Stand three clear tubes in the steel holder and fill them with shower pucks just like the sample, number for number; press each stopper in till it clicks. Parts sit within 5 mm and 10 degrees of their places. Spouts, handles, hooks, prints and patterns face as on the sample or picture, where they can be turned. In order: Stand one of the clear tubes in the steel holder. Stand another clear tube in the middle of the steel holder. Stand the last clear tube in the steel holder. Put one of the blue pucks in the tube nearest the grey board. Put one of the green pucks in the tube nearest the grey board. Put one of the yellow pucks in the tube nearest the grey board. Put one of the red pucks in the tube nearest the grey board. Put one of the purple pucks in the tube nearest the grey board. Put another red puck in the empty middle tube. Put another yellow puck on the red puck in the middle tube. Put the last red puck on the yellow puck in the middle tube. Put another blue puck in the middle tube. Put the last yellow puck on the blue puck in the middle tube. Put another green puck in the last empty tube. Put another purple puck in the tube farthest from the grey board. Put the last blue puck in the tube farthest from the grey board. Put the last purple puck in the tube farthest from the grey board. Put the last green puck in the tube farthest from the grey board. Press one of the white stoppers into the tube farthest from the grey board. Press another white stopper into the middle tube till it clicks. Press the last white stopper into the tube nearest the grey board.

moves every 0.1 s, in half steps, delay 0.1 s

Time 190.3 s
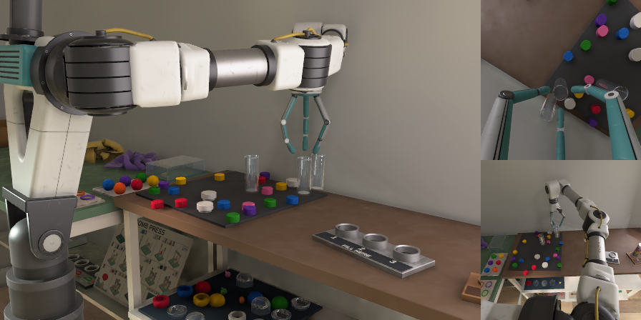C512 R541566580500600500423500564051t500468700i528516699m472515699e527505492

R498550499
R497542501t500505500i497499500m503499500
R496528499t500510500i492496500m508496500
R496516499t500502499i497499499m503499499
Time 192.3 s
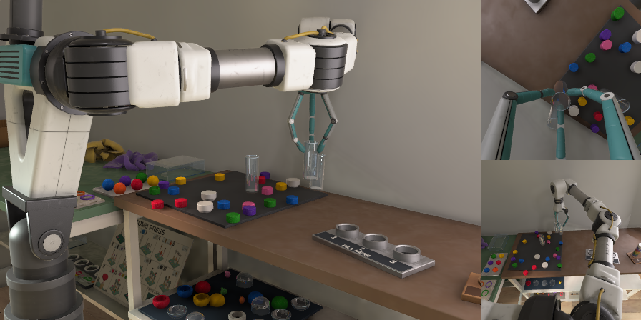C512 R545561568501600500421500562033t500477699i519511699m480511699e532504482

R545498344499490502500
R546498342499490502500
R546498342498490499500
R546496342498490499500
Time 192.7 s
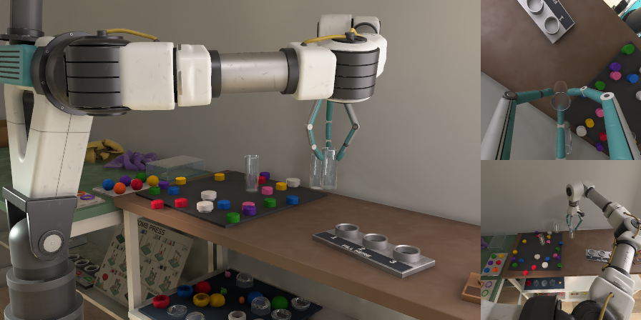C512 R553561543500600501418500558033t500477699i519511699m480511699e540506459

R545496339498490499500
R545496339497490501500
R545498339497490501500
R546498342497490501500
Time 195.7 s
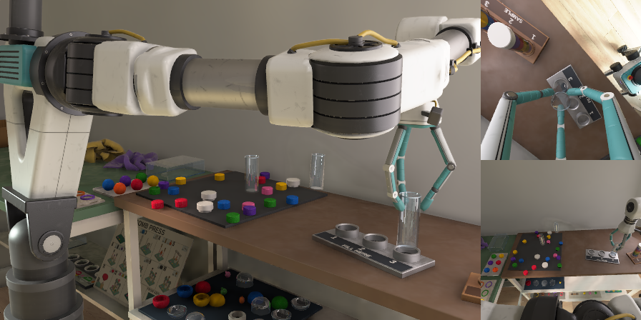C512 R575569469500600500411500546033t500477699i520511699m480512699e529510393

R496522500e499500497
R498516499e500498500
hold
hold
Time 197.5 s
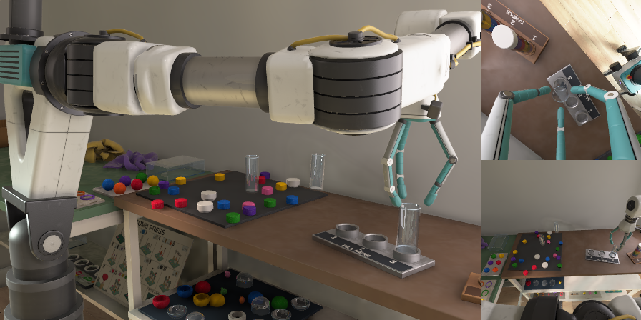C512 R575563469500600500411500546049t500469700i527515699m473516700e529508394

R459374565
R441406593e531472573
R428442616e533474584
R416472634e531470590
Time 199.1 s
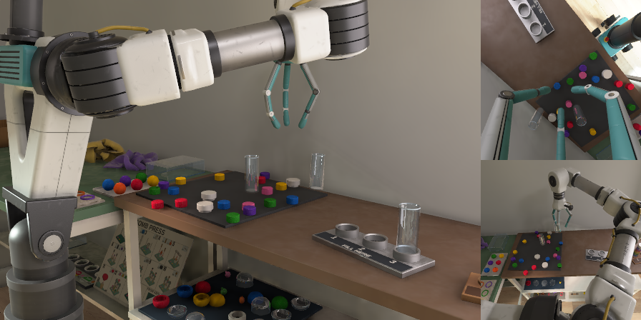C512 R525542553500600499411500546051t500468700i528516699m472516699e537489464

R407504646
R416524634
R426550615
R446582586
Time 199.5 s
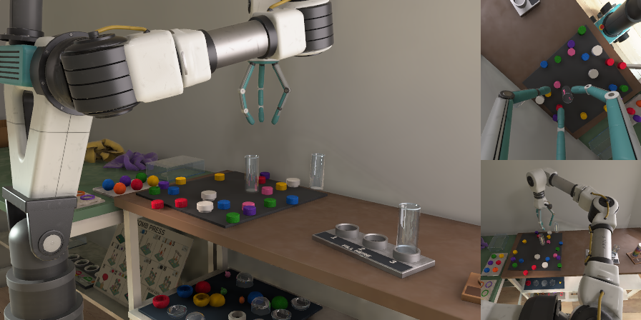C512 R511544576500600499411500546051t500468700i528516699m472516699e527487488

R464600557
R480594529
R489574511
R495544502
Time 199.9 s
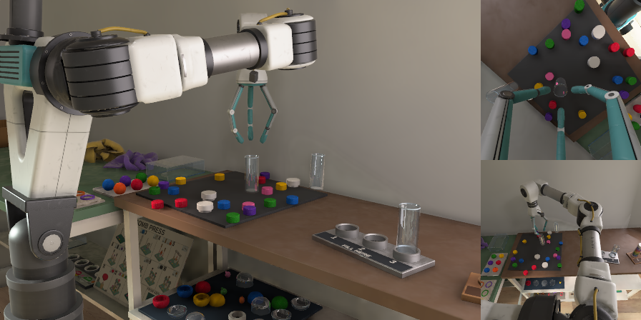C512 R505559586500600499411500546051t500468700i528516699m472516699e521494499

hold
hold
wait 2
R499510502
R499522502
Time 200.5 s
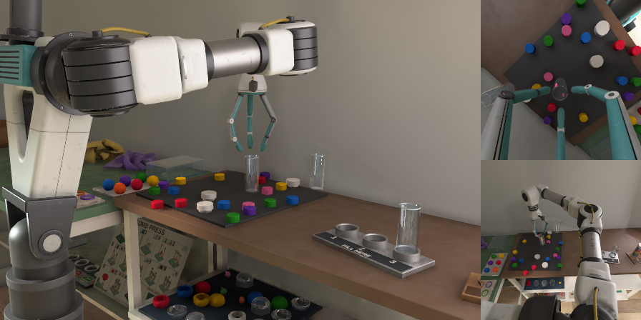C512 R505563586500600500411500546051t500468700i528516699m472516699e522497498

R499538502
R499544502
R498544499
R498540499t500503500i498499500m502499500
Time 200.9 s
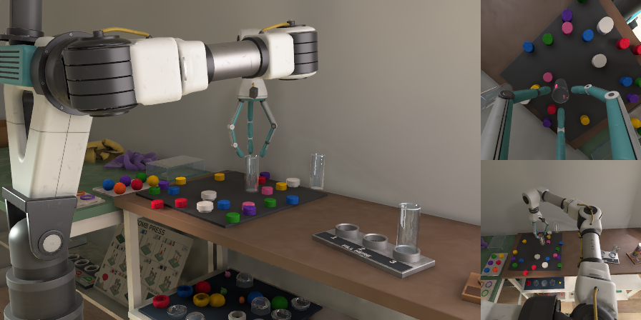C512 R505569586500600500411500546051t500468700i528516699m472516699e522501499

R498528499t500508500i493496500m507496500
R498516499t500502500i499499500m501499500
Rt500505499i494496499m506496499
Rt500502500i498499500m501499500
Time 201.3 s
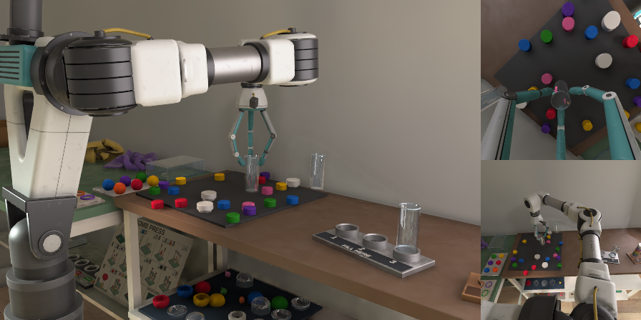C512 R506574586500600500411500546042t500473700i524514699m476514699e522503499

Rt500505500i496498500m503498500
Rt500504501i497498501m503498501
Rt500499500i496498500
R497496501t500502499i497498499m502499499
R497492501t500507497i493496497m507496497
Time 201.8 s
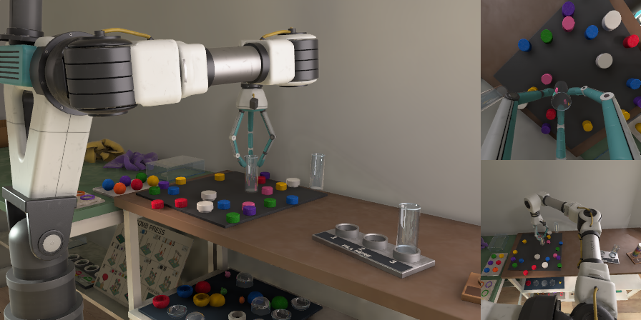C512 R505574586500600500411500546035t500476700i521512700m479512700e522503498

R497480501t500512497i488493496m512494496
R496456499i487493496m513493496
R499430497i487492496
R502412490
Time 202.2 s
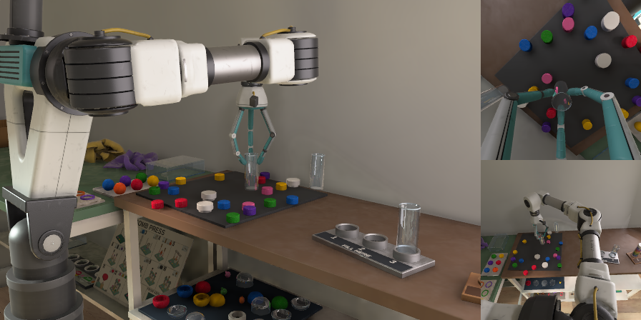C512 R506572586500600500411500546033t500479699i520512699m480512699e522502499

R507408481
R519428462
R532456442
R548480412
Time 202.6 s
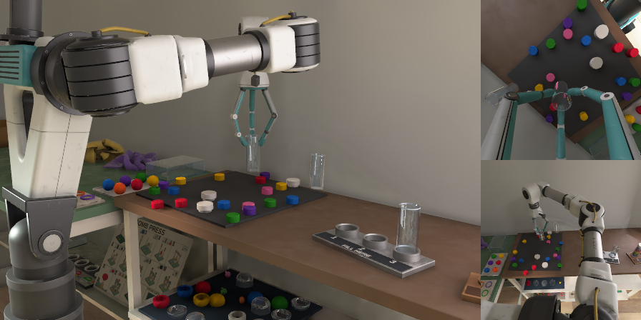C512 R507558584500600500411500546033t500479699i520512699m480512699e523495496

R563492385
R575496366e563502368
R579498357
R582498354
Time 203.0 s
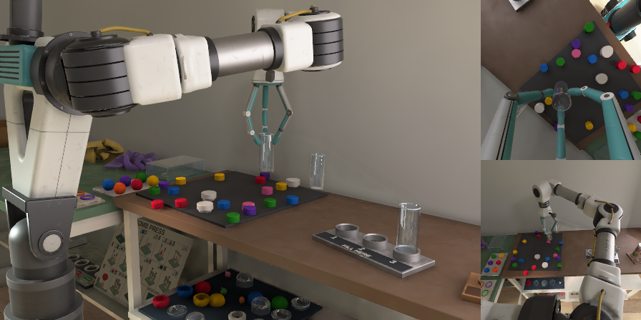C512 R517556568500600501411500546033t500479699i520512699m480512699e532494480

R581500351
R583498352
R583498352
R582498354
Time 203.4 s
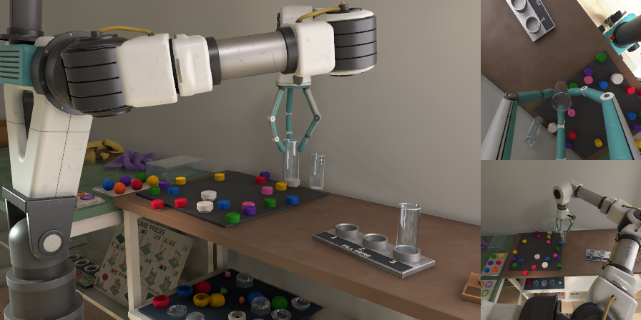C512 R532556541500600501411500546033t500479699i520512699m480512699e540496449

R582498354
R580498353e491510356
R581498351
R581498351
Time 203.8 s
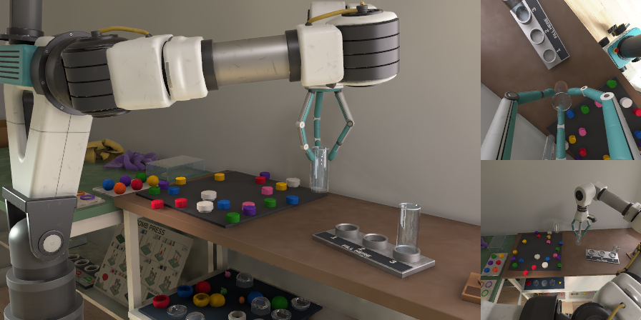C512 R546557517500600501411500546033t500479699i520512699m480512699e540498425

R579496357
R571496371
R561500391t500508498i486493496
R545520419
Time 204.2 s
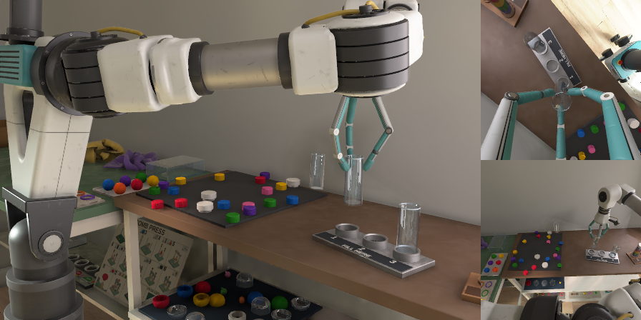C512 R559556494500600501411499546033t500479699i520512699m480512699e535501407

R530540445
R514554469
R505552487
R500534496
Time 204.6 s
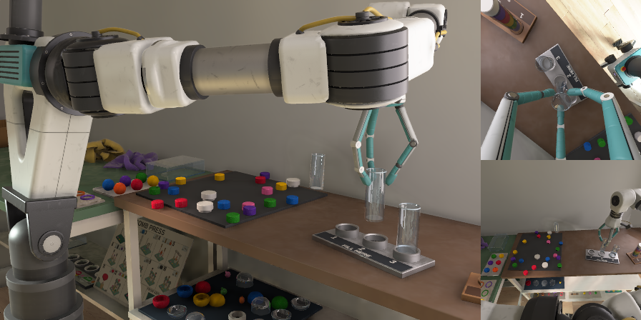C512 R565563484500600500411500546033t500479699i520512699m479512699e533503402

hold
hold
hold
hold
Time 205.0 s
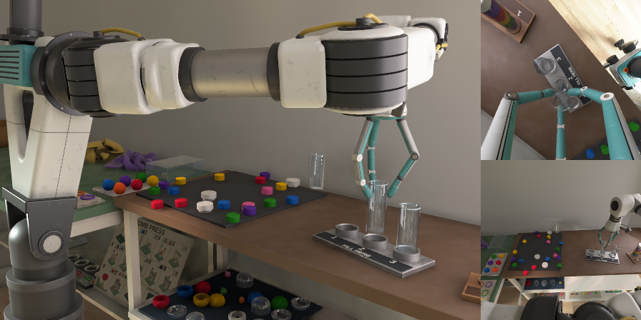C512 R565566484500600500411500546033t500479699i520512699m479512699e533504401

R496506499
R496514499i487492496m514494496
R494520498
R496522499
R496524499
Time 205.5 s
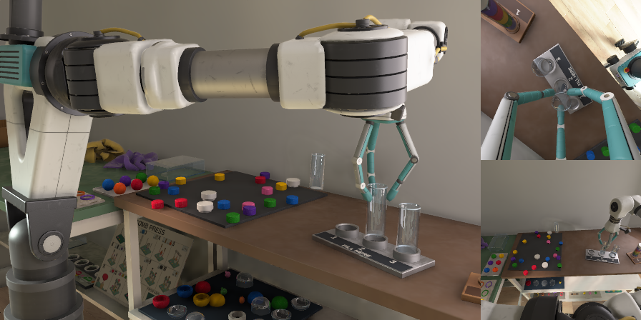C512 R565568484500600500411500546033t500479699i520512699m480512699e533505401

R498522499
hold
R497506501
hold
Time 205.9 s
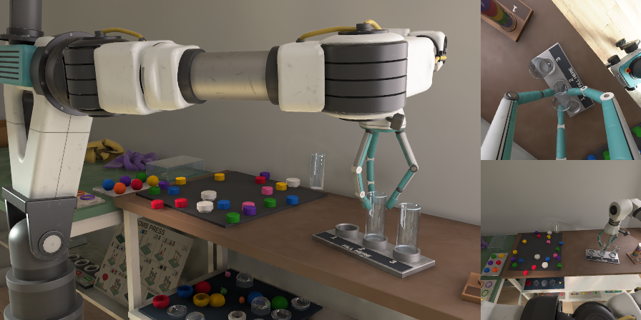C512 R565573484500600500411500546033t500479699i520512699m480512699e533506401

hold
hold
R496500500t500506499i490495497m510494497
R496502500t500502500i496498499m503498499
Rt500499500i501500500m500501500
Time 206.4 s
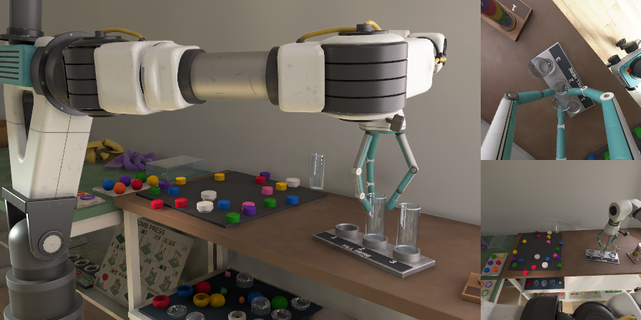C512 R565573484500600500411500546033t500478699i520512699m480512699e533506401

Ri501501500m499501500
R498494499t500498500i502501500m499501500
R498486499t500498500i502501500m498501500e500494500
R497464501t500494500i505503500m495503500e500488500
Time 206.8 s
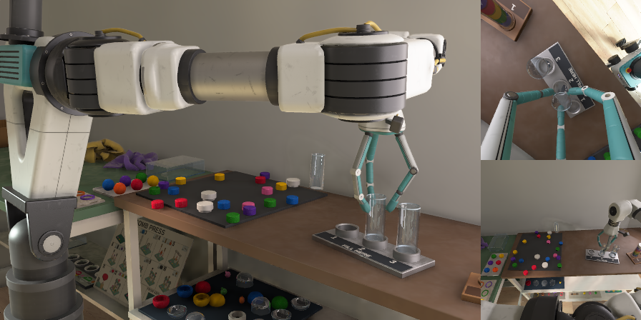C512 R565573484500600500411500546038t500476699i522513699m478513699e533506401

R496444505t500491500i507504500m493504500e502482505
R494428515501498498500e505478515
R491428529501498498500t500496500
R487446559503496497500m499500500
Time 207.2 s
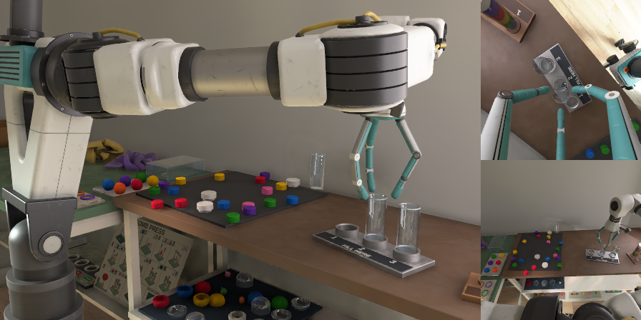C512 R564564486500600500411500546054t500467699i529517700m471517699e533502402

R482470588504494495500t500499500
R477490622507490492500
R472496646509488488500
R467496663512486487500e528492613
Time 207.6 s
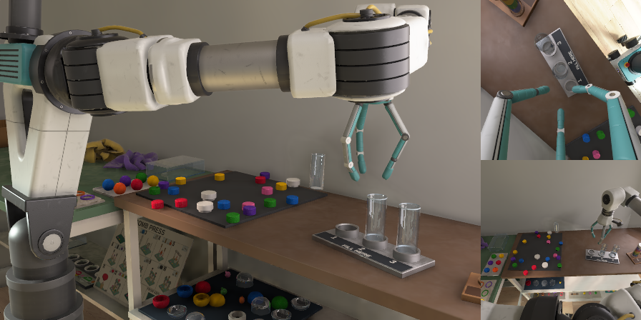C512 R562560500503600503409501542055t500466699i529517699m471517699e536501410

R467498670512486487500e523490619
R468498670512486487500e518490623
R469496670512486486500e510494625
R467496670512486486500e503494628
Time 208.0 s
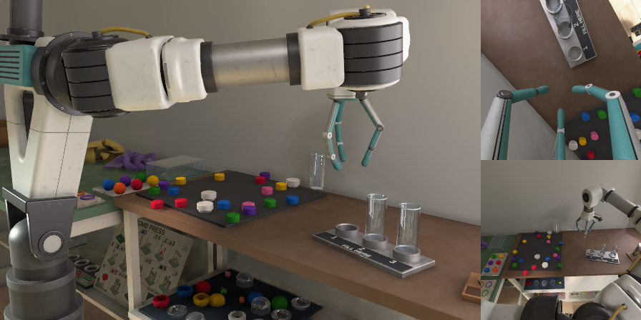C512 R558560527509599509407506535055t500466699i529517699m471517699e540499430

R465498669512486486500
R467498670512486487500
R467500670513486488500
R468498666512486487500
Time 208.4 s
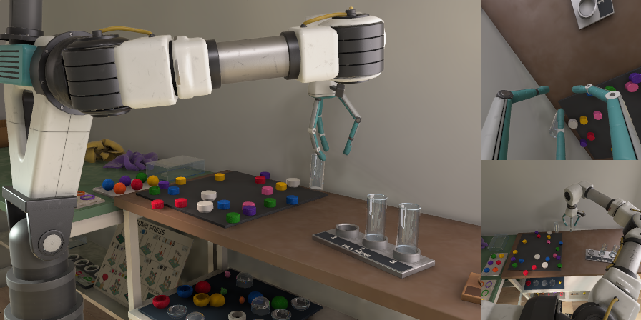C512 R554560556515598516405511528055t500466699i529517699m471517699e540498453

R469500660512488487500
R472502640508492490500
R478508614507494494500
R487520577
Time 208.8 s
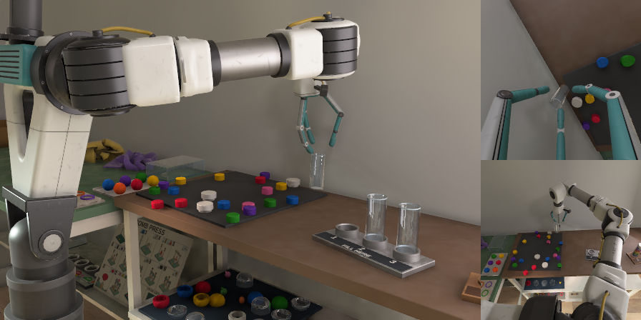C512 R550561581520596522404515523055t500466699i529517699m471517699e535498474

R494528543
R497524518
R500514506
hold
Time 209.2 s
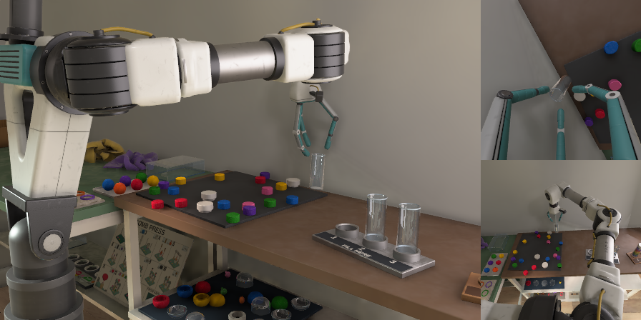C512 R549565589520595523404515522055t500466699i529517699m471517699e532500483

R498500499501500498500
hold
hold
hold
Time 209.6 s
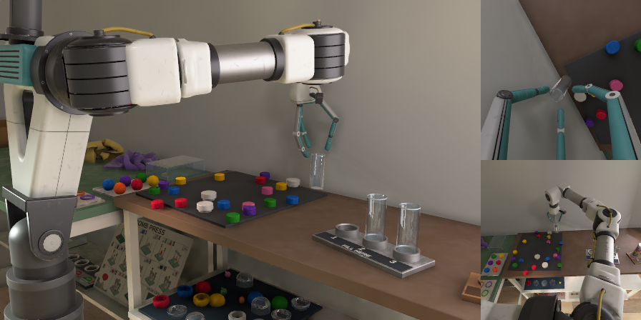C512 R549565589521595524404515522055t500466699i529517699m471517699e532501483

hold
R497508501
R499520504
R500534504
R501540507
R502540505
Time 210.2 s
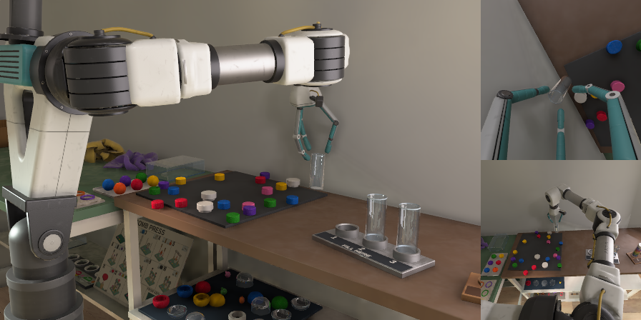C512 R549568590521595524404515522055t500466699i529517699m471517699e532502483

R500536504t500502500i498498500m502499500
R499526504t500505500i496497500m504498500
R497514501
Rt500505500i496498500m504498500
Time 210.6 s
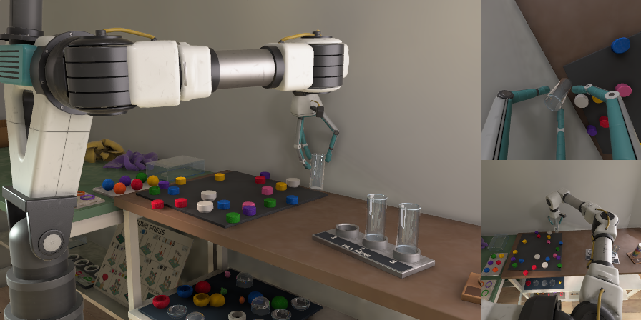C512 R550574591521595524404515522051t500468699i528516700m472516699e531505484

Rt500504500i496498500m504498500
Rt500504500i496498500m504498500
Rt500503499i496498499m504497499
Rt500507498i492495497m509494497
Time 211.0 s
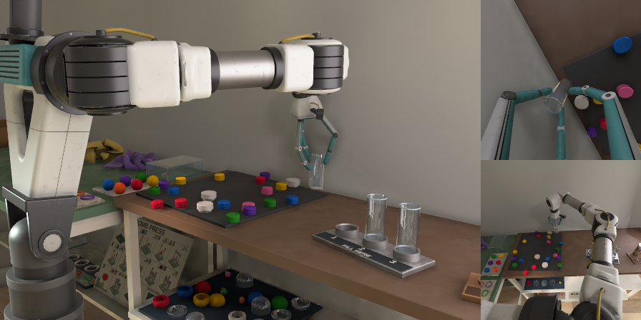C512 R550575591521595524404516522041t500473699i523513699m476515699e531506484

Rt500509497i489494496m512492496
R496492499
R495484496t500510498i494497499m511489497
R496472479i497498500m511488497
